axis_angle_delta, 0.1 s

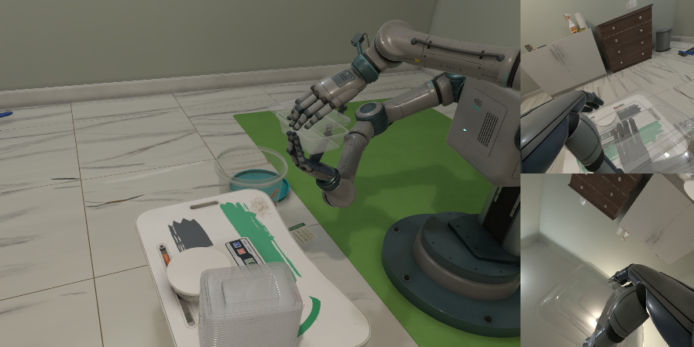R 614 28 556, 2 -7 100, 95 31 0, 93, tips 15 -10 122, 21 101 120, 4 100 123, -12 102 121, -29 103 97. L 620 80 621, 13 -30 -94, -94 -34 -2, 93, tips 15 23 116, 21 -113 113, 4 -117 117, -12 -117 113, -28 -104 96. Camera 902 923 1002, -16 -84 -52, -99 15 6

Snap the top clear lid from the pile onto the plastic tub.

right position: 0.0 0.0 0.0; gripper: 8.1; thumb: -0.1 2.0 0.3; index: 0.0 -0.5 0.2; middle: 0.1 -0.6 0.0; ring: 0.0 -0.3 0.1
left position: -0.9 -1.8 0.1; rotation: -0.11 -0.05 -0.99 4.4; thumb: -0.1 -0.1 0.0; index: 0.0 0.0 0.0; middle: 0.0 0.3 0.1; ring: 0.0 0.1 0.1; little: 0.0 0.0 0.0
